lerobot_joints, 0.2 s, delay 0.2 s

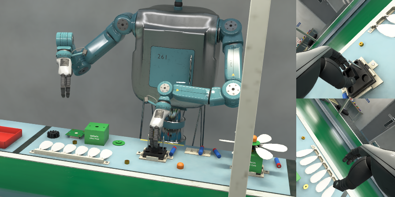R joints 6 45 20 124 58 -90 -4, 410 -383 250, 0 -1 -100, 95 32 0, 60, tips 15 8 124, 24 82 126, 6 85 125. L joints 48 14 -91 106 5 -92 91, 372 -6 63, 1 1 -100, -100 -1 -1, 35, tips 15 -21 124, 21 -71 126, 4 -71 125. Torso joints 348. Base. Camera 2046 339 810, -93 -21 -31, -24 97 5
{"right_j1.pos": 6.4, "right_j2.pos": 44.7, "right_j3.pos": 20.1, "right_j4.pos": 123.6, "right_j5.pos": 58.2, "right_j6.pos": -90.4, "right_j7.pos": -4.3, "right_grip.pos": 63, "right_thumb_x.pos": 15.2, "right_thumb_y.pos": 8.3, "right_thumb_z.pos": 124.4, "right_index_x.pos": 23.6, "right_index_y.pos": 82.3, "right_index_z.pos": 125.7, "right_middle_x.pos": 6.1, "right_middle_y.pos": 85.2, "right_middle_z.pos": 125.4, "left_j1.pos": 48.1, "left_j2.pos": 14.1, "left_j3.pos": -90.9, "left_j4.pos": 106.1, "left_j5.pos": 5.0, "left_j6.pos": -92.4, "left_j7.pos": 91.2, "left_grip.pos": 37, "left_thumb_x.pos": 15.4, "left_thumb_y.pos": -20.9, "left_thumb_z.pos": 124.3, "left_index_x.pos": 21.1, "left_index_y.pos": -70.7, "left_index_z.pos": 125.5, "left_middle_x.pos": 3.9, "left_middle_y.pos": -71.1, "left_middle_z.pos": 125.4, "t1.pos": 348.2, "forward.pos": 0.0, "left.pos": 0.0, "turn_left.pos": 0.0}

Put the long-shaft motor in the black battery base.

{"right_j1.pos": 6.1, "right_j2.pos": 43.3, "right_j3.pos": 11.5, "right_j4.pos": 128.2, "right_j5.pos": 69.5, "right_j6.pos": -90.4, "right_j7.pos": -21.5, "right_grip.pos": 34, "right_thumb_x.pos": 15.2, "right_thumb_y.pos": 24.0, "right_thumb_z.pos": 124.4, "right_index_x.pos": 23.7, "right_index_y.pos": 69.4, "right_index_z.pos": 125.8, "right_middle_x.pos": 6.0, "right_middle_y.pos": 72.8, "right_middle_z.pos": 125.4, "left_j1.pos": 53.1, "left_j2.pos": 16.6, "left_j3.pos": -87.6, "left_j4.pos": 115.6, "left_j5.pos": 11.4, "left_j6.pos": -99.1, "left_j7.pos": 88.3, "left_grip.pos": 49, "left_thumb_x.pos": 15.4, "left_thumb_y.pos": -15.9, "left_thumb_z.pos": 124.3, "left_index_x.pos": 21.1, "left_index_y.pos": -77.3, "left_index_z.pos": 125.5, "left_middle_x.pos": 3.9, "left_middle_y.pos": -76.5, "left_middle_z.pos": 125.4, "t1.pos": 347.6, "forward.pos": 0.0, "left.pos": 0.0, "turn_left.pos": 0.0}
